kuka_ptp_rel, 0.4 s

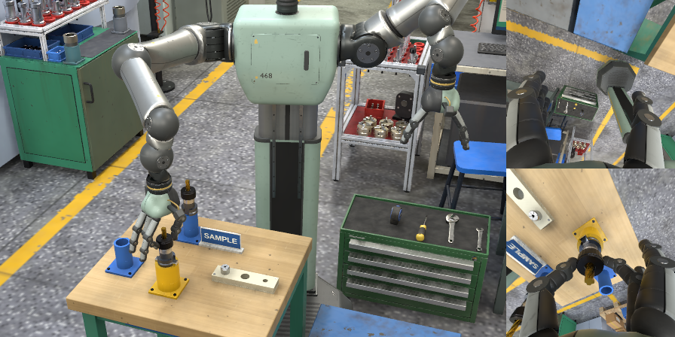R joints 101 29 -113 67 -78 15 170, 645 -269 154, -1 -1 -100, 73 -68 0, 35, tips 0 -28 145, 23 78 145, 0 24 146, -23 78 145. L joints -8 132 13 121 -68 36 -134, 413 397 334, 0 0 -100, 0 -100 0, 126, tips 0 76 145, 23 -74 147, 0 -74 147, -23 -74 147. Torso joints 803. Base. Camera 1929 85 1087, -87 -9 -49, -9 100 -2

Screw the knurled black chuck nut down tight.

R: PTP_REL {A1 1.43, A2 -0.72, A3 -3.59, A4 0.19, A5 2.18, A6 2.65, A7 -13.84}
R: GRIP(36.6)
R: SET_thumb({thumb_x 0.0, thumb_y -17.1, thumb_z 5.2})
R: SET_middle({middle_x 0.0, middle_y 23.5, middle_z 8.4})
L: PTP_REL {A1 -0.18, A2 -0.08, A3 -0.03, A4 0.06, A5 0.13, A6 -0.21, A7 0.10}
SET_torso({t1 1.5})
